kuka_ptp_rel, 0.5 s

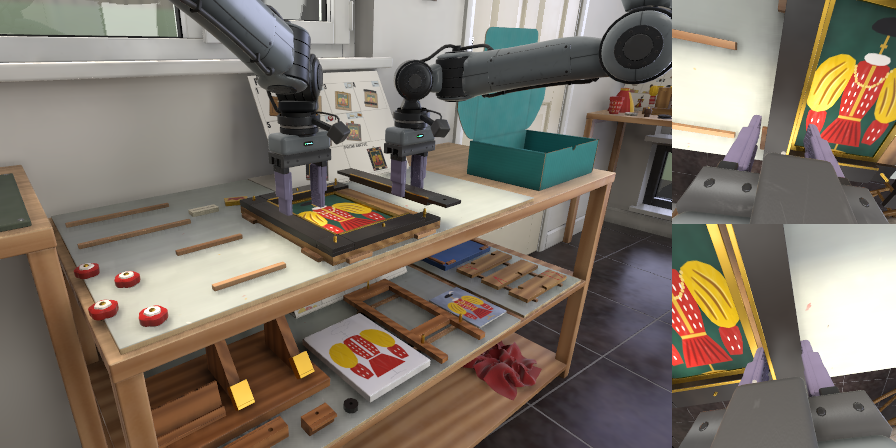R joints -7 12 -47 100 -36 -86 48, 217 -9 69, 0 0 -100, 58 -82 0, 43. L joints -52 18 -20 124 14 -69 48, 96 201 81, 0 0 -100, 58 -82 0, 57. Torso joints 625. Base. Camera -636 174 326, 93 -4 -36, -5 -100 -1

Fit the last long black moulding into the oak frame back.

R: PTP_REL {A1 3.95, A2 -2.95, A3 -4.53, A4 -5.37, A5 2.52, A6 0.78, A7 1.42}
R: GRIP(30.6)
L: PTP_REL {A1 0.04, A2 0.04, A3 -0.12, A4 -0.02, A5 0.09, A6 0.00, A7 0.01}
